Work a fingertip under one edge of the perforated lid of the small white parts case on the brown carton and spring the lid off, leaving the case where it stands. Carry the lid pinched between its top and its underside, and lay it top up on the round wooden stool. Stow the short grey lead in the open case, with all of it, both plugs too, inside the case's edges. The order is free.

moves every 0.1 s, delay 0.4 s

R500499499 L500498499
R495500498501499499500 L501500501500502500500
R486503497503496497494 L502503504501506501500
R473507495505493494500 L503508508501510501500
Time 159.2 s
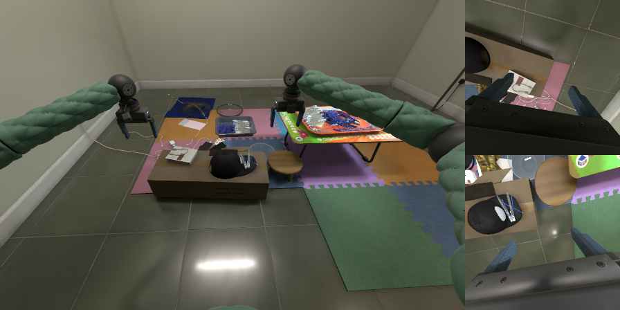C541 R562614428500600500600500504110e648572336 L403617411500600500400500496110e333577307

R462511493507491492496 L503510510501513501500
R454513491508490490500 L504512511501515501500
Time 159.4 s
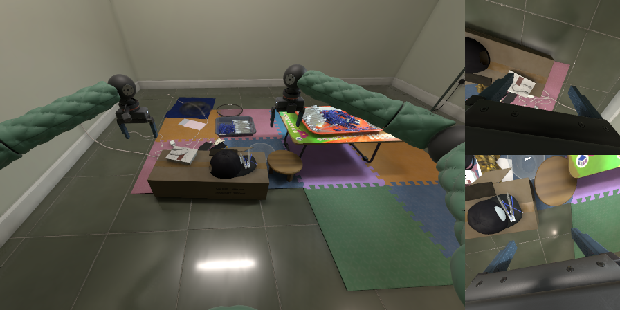C541 R561614427501600500600499505110e648572337 L403618411500600500400500496110e333577307

R452513491508489490496e469503521 L505512511502516501500
R451513491509488490500e466501522 L505513512502516501500
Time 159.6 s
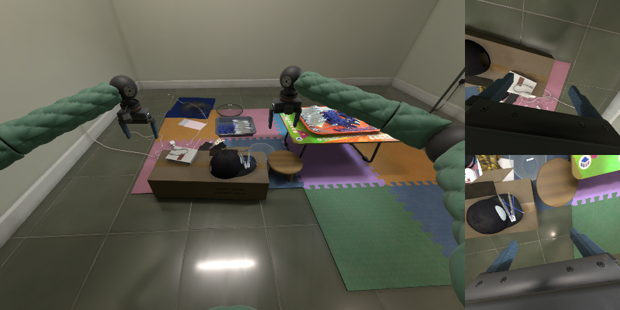C541 R558615427503600503600497508104e647573337 L404619412499600501400499501110e334577308

R451513491509488490496e465503521 L504513512502516501500
R452513491509489489500e460505522 L504512511502515501500
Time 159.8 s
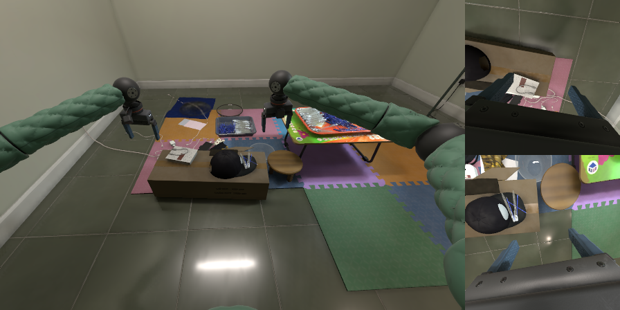C541 R547619425511599510598487516100e640574342 L405622415499600501401499514110e336579310

R450513491509489489496e457504522 L504512511502515501500
R450513491509488490500e455503521 L505512512502516502500
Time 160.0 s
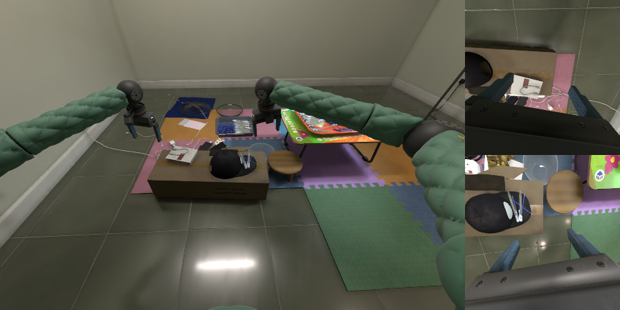C541 R536622423517597517595479524096e634573347 L406626418498600503403498526110e337580311

R450513491508488490496e455504519 L505512512501516502500
R449513491509488489500e453504518 L505512512501516501500
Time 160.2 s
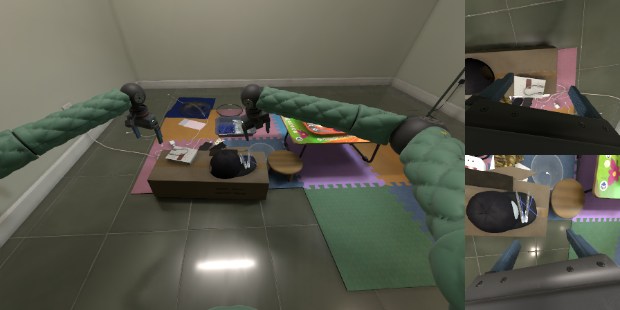C541 R526625421523594525591470530092e626574351 L406628420498600504407497537110e339581312

R449513491509488489496e450503517 L504512512502516501500
R449512491509488490500e449504515 L505512511502516501500
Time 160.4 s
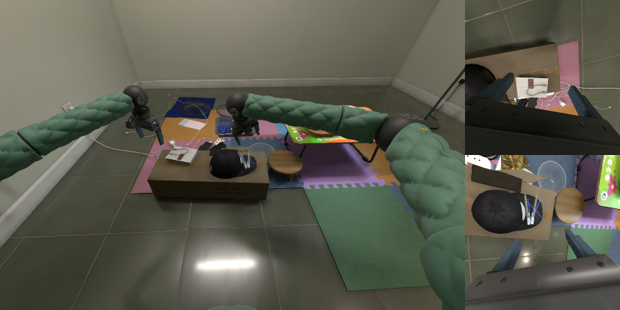C541 R516628420528590533585461535088e618573355 L407631423498600505412495547110e340581314

R450512491509488490495e448503513 L505512511502515501500
R449513491509488490500e446504511 L505513512502516501500
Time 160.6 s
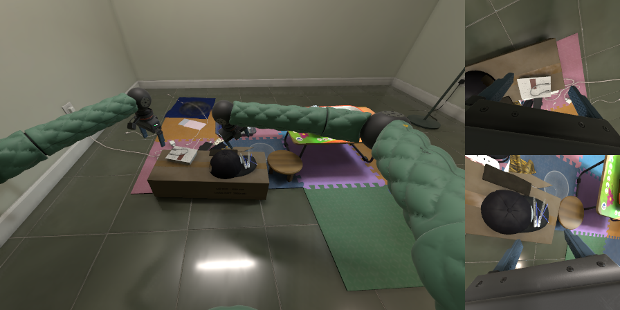C541 R508630418531587539580454538084e613574357 L408634425497600506416495554110e341582315

R448512492509488489496e444503509 L505512512502516501500
R450514493508488490500e443503507 L504511512502516502500
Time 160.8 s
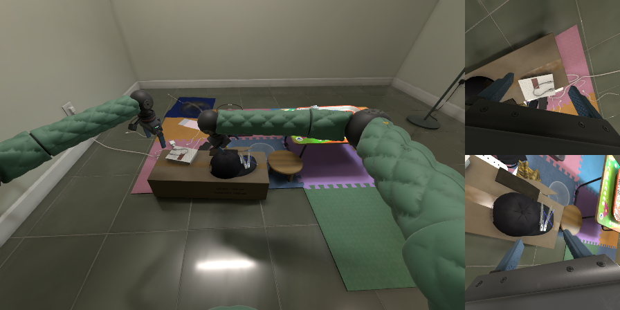C541 R497633417534581547573445542080e603574361 L409637427498600507424493564110e343583316

R450515495508489490494e444505504 L505511512502515502500
R449518498509488490500e442508501 L505512512501516501500
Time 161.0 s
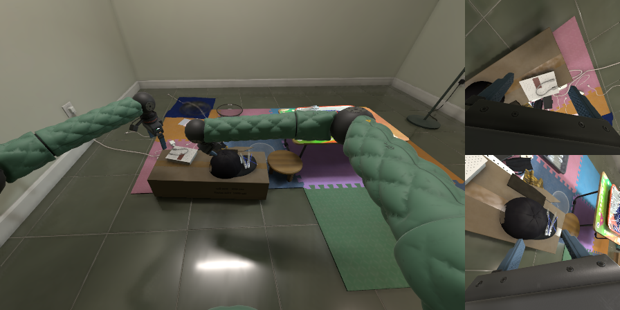C541 R486636415535575556564437544075e593574364 L410640430498600509431492572110e344583318

R451520501509488490495e442507499 L505512511501516501500
R453524505508489490500e443510496 L505512511502516501500
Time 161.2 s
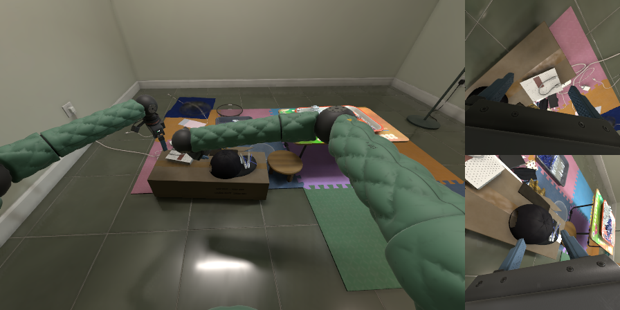C541 R476639413536569563555430545071e581574366 L411643432498599510440491580110e346584319

R454527509508489491494e445515493 L505513512502515501500
R458528513508490491500e448516490 L505511512502515501500
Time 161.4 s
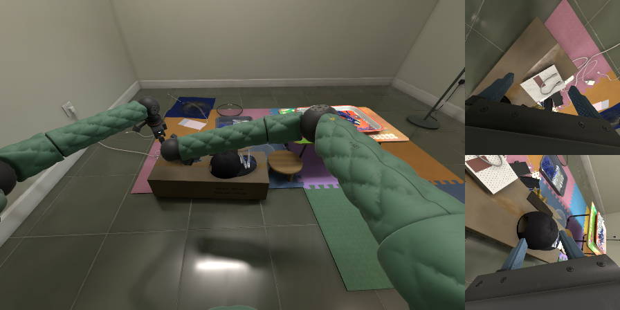C541 R465643413536562570546423545065e570574367 L412646435498599511450489586110e347585320

R461531517507490492494 L505512511502516502500
R465531520506491493500 L504512511502516502500
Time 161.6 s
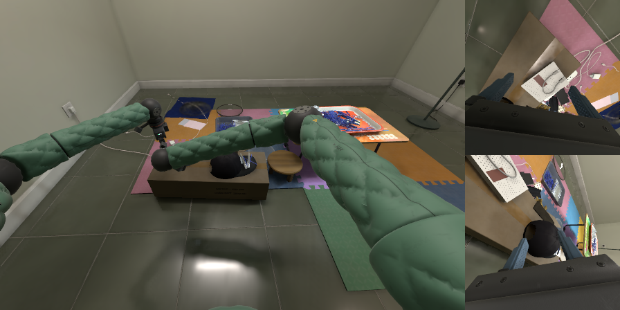C541 R455647413534555577536417543060e558574367 L413648438499599512461489591110e349585322

R468533522506491493500 L504512512502516501500
R476527519505493495500 L505512512501515501500
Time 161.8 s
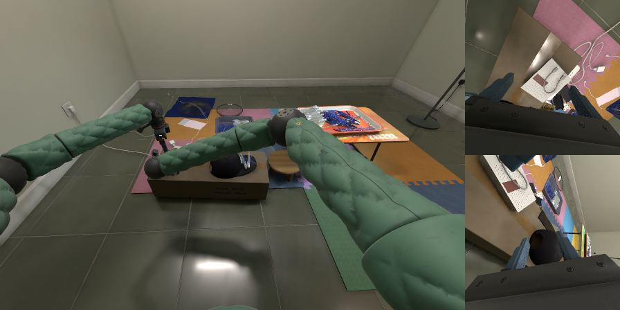C541 R445654416531548582527413541054e546576366 L414651440500599513471487595110e351587323

R483521516503495496500 L506512512501516501500
R492511510e487519491 L505512511502515501500
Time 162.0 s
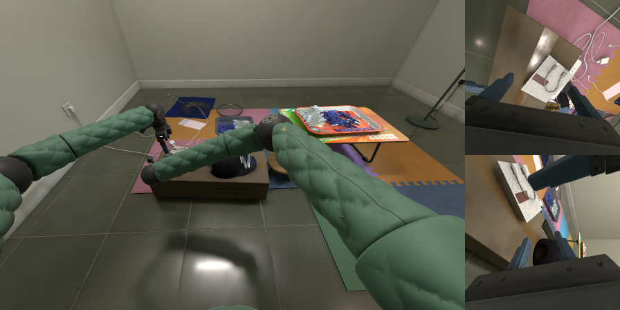C541 R437661420529542586519409538048e536579364 L415654443500599514483486598110e353588325

R497504504500499500497e496514494 L504511511502515501500
R500500501500499500497 L505510510502514501500
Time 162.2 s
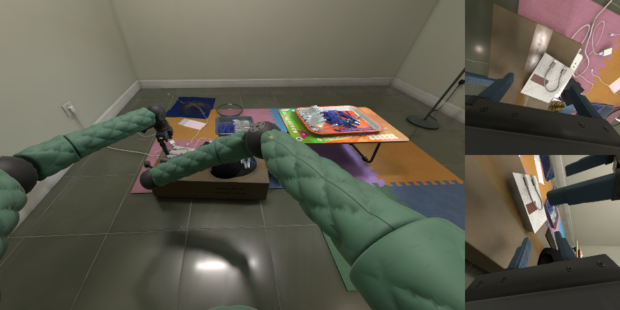C541 R431668424526536589512407535048e528584361 L416657445502599515494485599110e355589326

L504507508501511501500
L502504504501506501500
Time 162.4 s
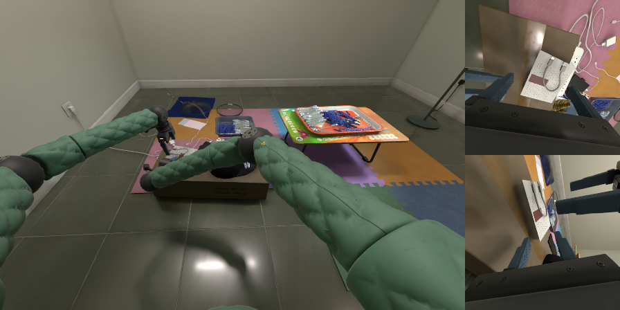C541 R428672427524534591508406533048e522587358 L417660448503599516506484599110e357590328

hold
L500498500
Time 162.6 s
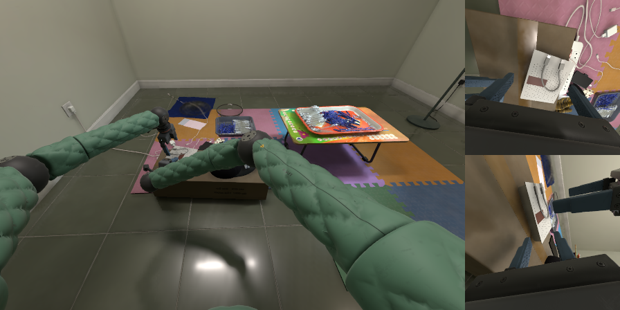C541 R427673428524534591508406533045e522590357 L418663450504599516517483597110e359591329

hold
hold
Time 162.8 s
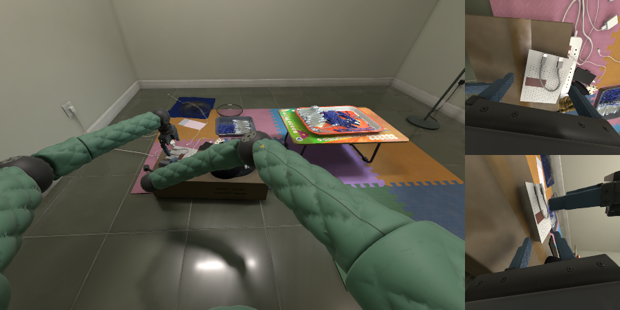C541 R427673428524534591508406533045e522590357 L419666452504598517524483595110e361592330

hold
L501498499
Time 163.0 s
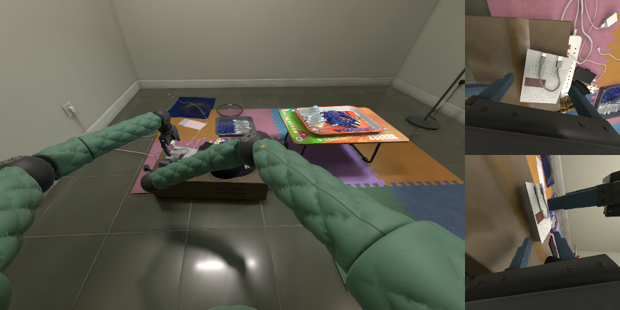C541 R427673428524534591508406533045e522590357 L419666452504598517525482595110e361592330

R501497499 L501496499
hold
R501497500
hold
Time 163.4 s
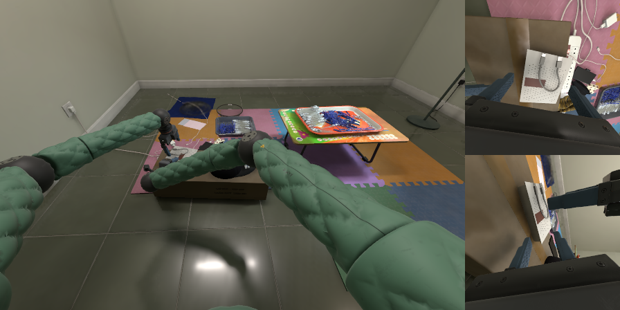C541 R427673428524534591508406533045e522590357 L419666452504598517524482595110e361592330

hold
R501500504 L501507502
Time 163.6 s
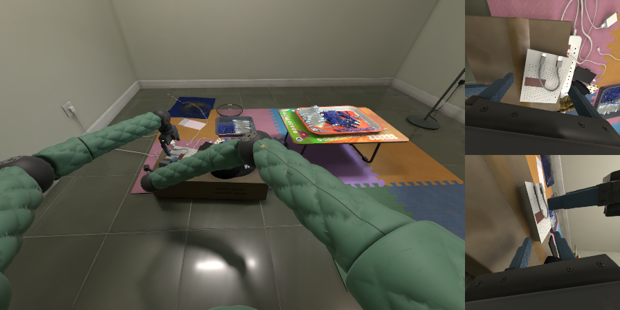C541 R427672428524534591508406533045e522590357 L419665452504598517524482595110e361592330

R502502508500500501500 L501516504
R503504510 L501524505e515512508
R502504510 L500525506
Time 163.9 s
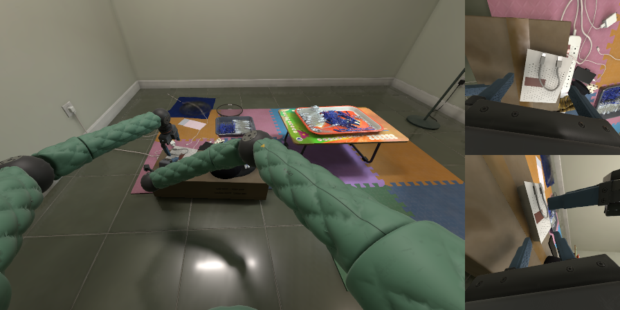C541 R428672428524534591508406533045e522590357 L419665452504598517524482595110e361592330

R502503510 L500523506500501500500
R502503510 L501520504
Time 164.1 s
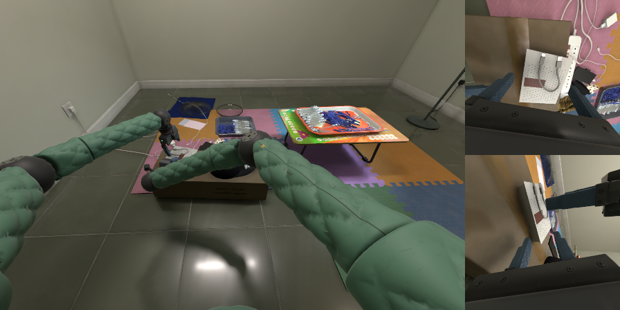C541 R428673429524534591508406533045e522590357 L419667453504598517524482595110e362593330

R502503510 L501516503500500500500
R502503510 L501514502
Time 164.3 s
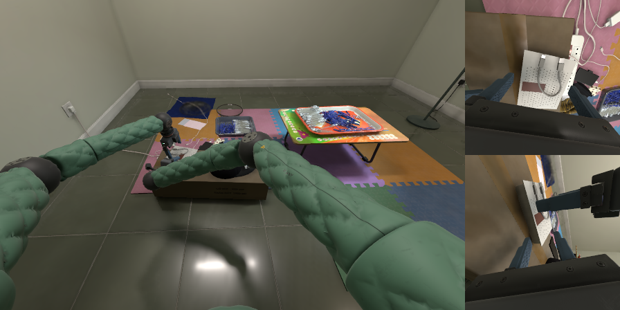C541 R428674431523535591509406533045e522591357 L419673454504598517524482595110e364594331

R503501509 L501511501
R502500507 L500511499
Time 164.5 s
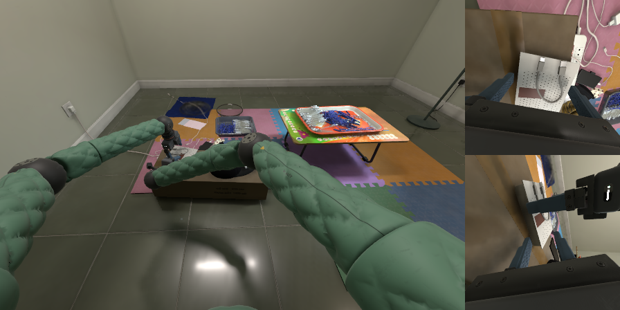C541 R429675433523534591509406533045e522592357 L419678455505598517525483595110e366596332

R502499506 L500515498
R502500506 L500519497
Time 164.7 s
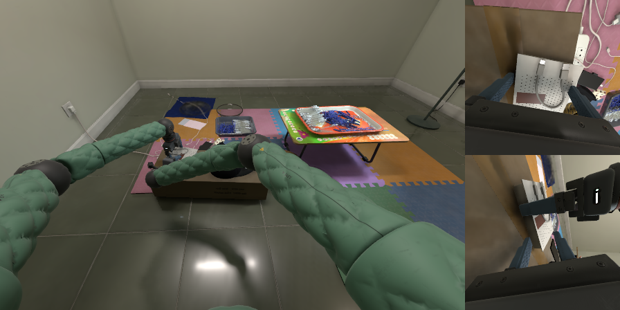C541 R429676436523535591509406533045e521593356 L419682456505599517525483595110e369599333

L499519497
hold
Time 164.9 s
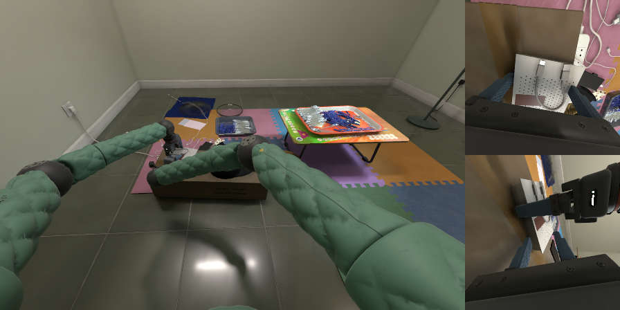C541 R429676438523534591509406533045e521594356 L419683456505598518525481595110e369600333

hold
L499517497495500502486
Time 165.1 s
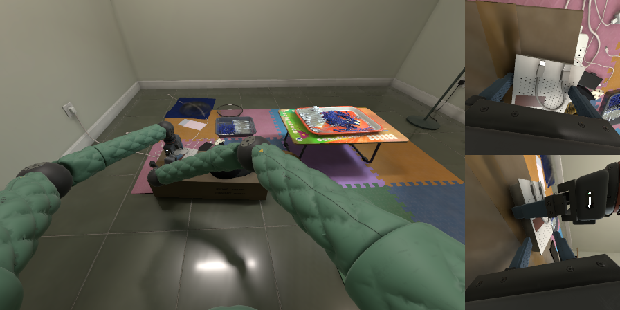C541 R430676439523534591509406533045e521594356 L419684457506598520525479595110e368600333

hold
L500517497
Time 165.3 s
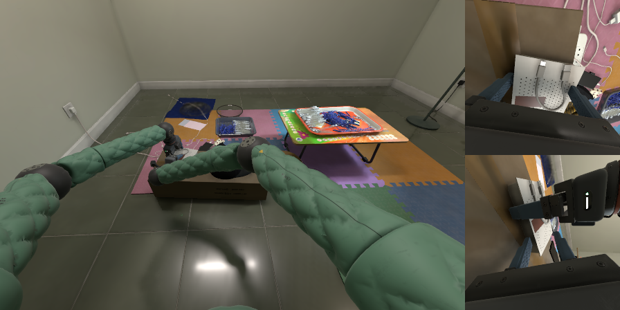C541 R430677440523534591509406533045e521594357 L419684457506597522525478594110e368601332

hold
hold
hold
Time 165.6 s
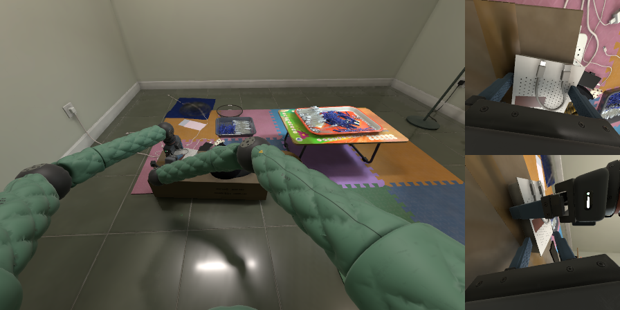C541 R430677441523534591509406533045e521595357 L419684457506597522525478594110e368601333

hold
hold
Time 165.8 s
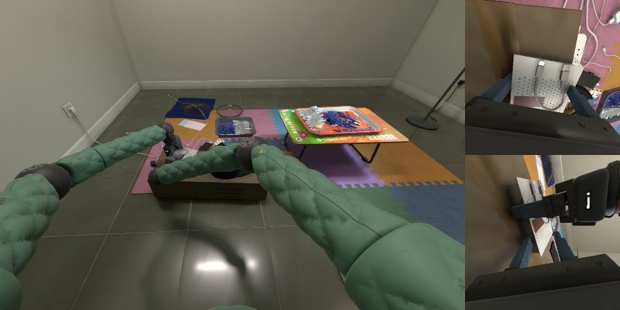C541 R430677440523534591509406533045e520595357 L419684457506597522524477594104e367601332

hold
hold
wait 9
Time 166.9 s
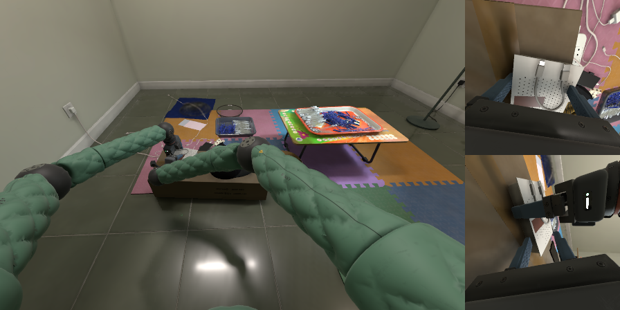C541 R430677440523534591509406533045e521594357 L419684457506597522525477594104e367601332

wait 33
R501499504
R503499509e494502498
R503497509
R502495507
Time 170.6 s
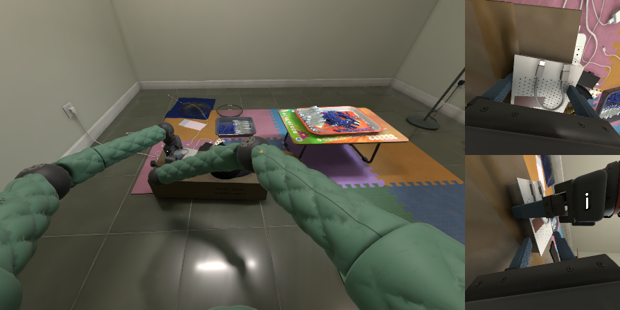C541 R430677440523534591509406533045e521594357 L419684458506597522525477594103e368601332

R501493504
R501492503
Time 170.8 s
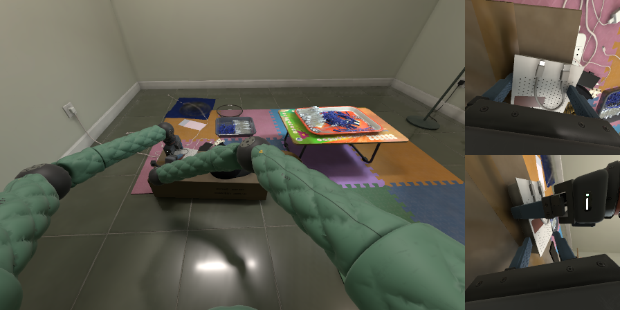C541 R430677442523534591509406533045e520594356 L419684458506597522525477594103e368601332

R501489503 L499517495493500502504
R501487503 L499518495
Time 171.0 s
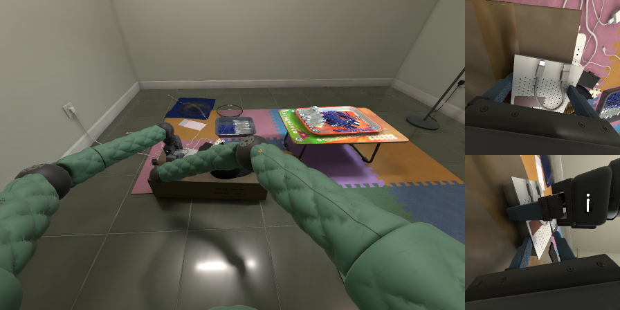C541 R430676443523534591509406533045e520594357 L419684458506597523525477594103e368601332

R501487502502501500500
R501486502502501500497
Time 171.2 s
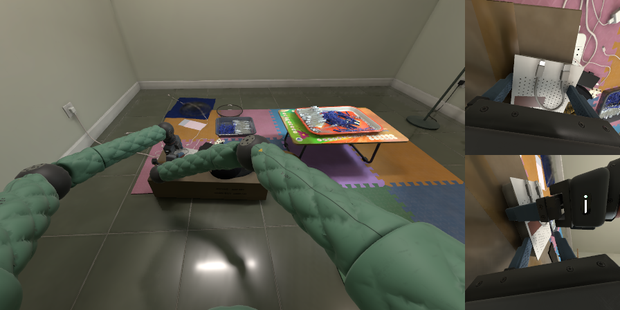C541 R430676444523535591509406534046e520593357 L419684457506597522524477594103e368601332

R501486502
R501488501503500500486
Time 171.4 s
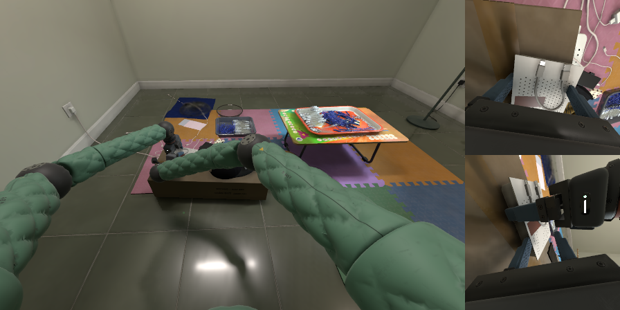C541 R431675444523536590509407535047e521592357 L419683457506598520524479595102e368601333

R500497500503500500500
R500501500504500500488
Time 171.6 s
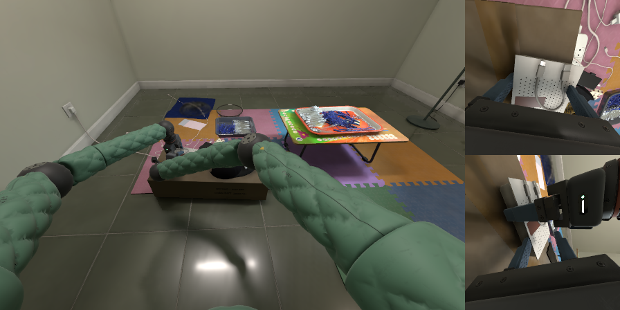C541 R431673444524536590509407534047e521591357 L419683457506598520524479595102e368600333

R500502500504500500500
R500503500504500499489e496514494
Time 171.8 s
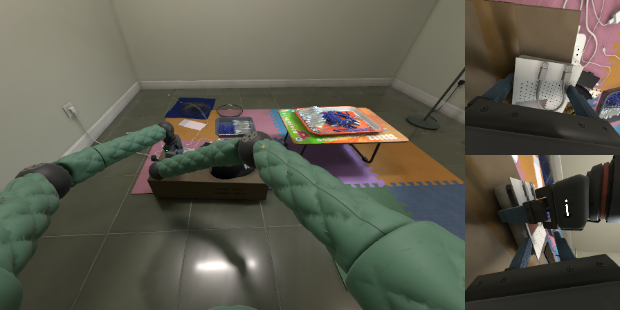C541 R431671444524535591509406534035e522591358 L419683458506597523524477594103e368601333

R500503499504500499500
R500504499504500499488
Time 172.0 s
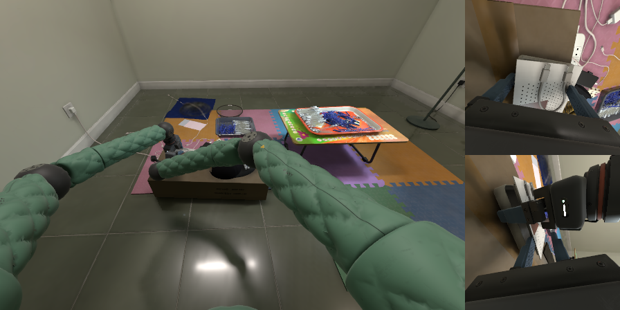C541 R430672444524533591509406532022e521591358 L419683458506597523524476594103e367601332

R500502499504500499500
R500502499504500499500e498514493
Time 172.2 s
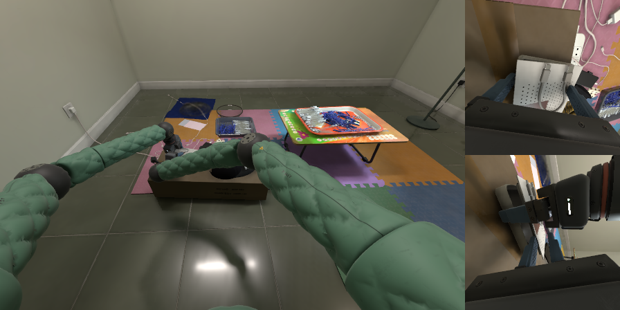C541 R430672444524531592509405530013e521592357 L419683458506597523524476594103e367601332

hold
hold
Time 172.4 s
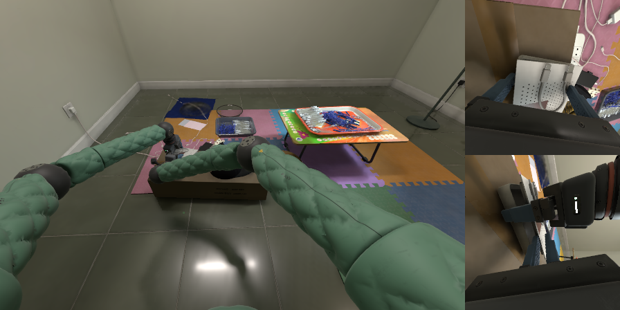C541 R430674443524528593508404527001e520595356 L419683458506597523524476594103e367601332

hold
hold
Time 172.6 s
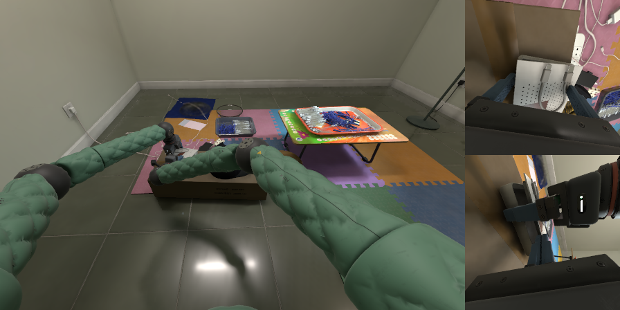C541 R430674443524526593507403525001e520596356 L419683458506597523524476594103e367601332

L499514494492500502509
L499508494
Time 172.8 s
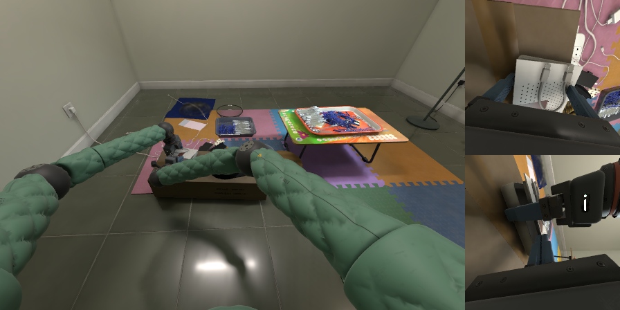C541 R430675443524525594506403525001e520598355 L419683458506597523524476594102e367601332

L499502494
R501497501 L499496494
L499487492e502494504
L498479490497501501506e496490502
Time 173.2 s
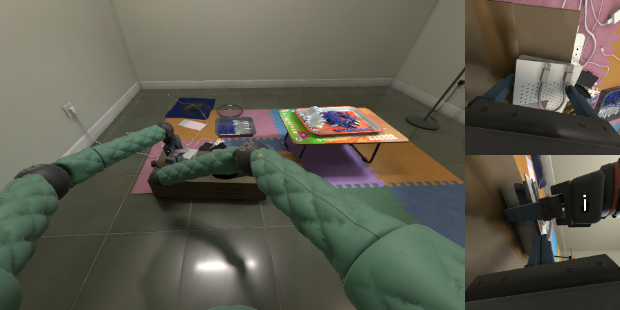C541 R430675443524525594506403525001e520597355 L419683458506597523524476594102e367601332

L498469493496501501500
L499467496493500502490
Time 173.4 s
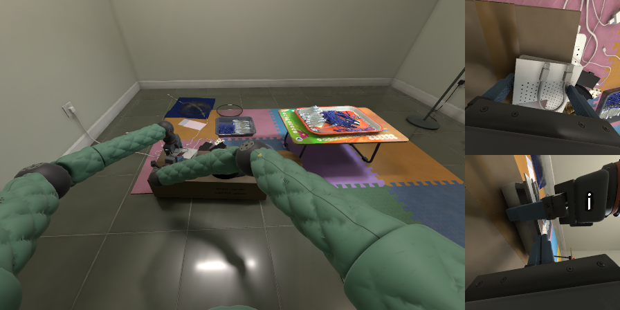C541 R430675442524525594506403524001e520597355 L419682457506598520524479595103e368600332

L501474502488500504500
L502483508484500504492
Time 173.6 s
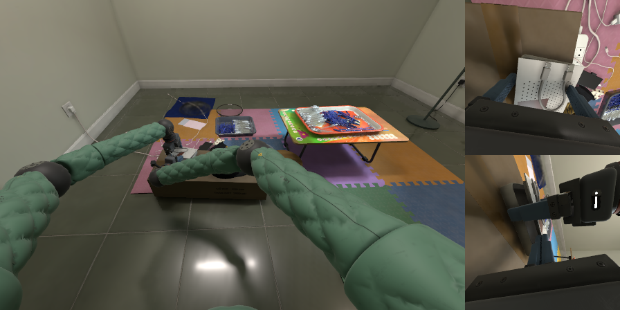C541 R430674442524525594506403524001e520597355 L419681455505598517524482595101e367599332

L504493514483500505500
L504500517484500505497
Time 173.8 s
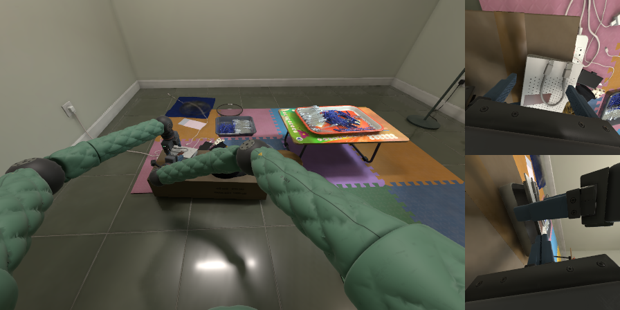C541 R431674442524525594506403524001e520596355 L418675454504599515525484596098e365595332

L504504514487500504500
L502502509491500503500
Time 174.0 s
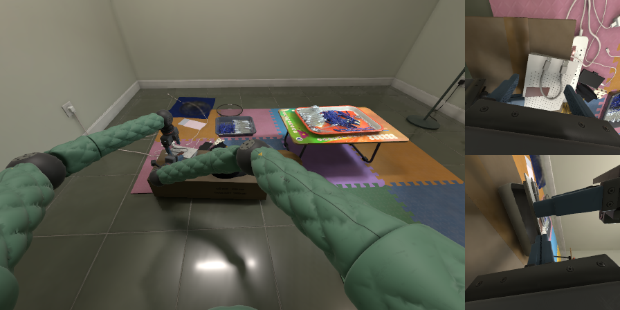C541 R431674442525525594506403524001e520597355 L418669454501600504525496597083e373591339

L501500504
R500498499 L501499501499500501500
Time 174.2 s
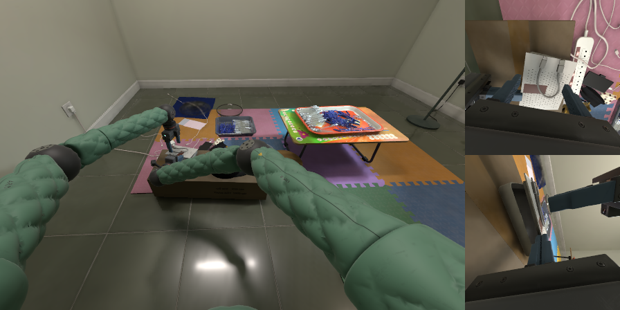C541 R430674442525525594506403524001e520597355 L419668457499600495525505597083e378590342

L499499499
hold
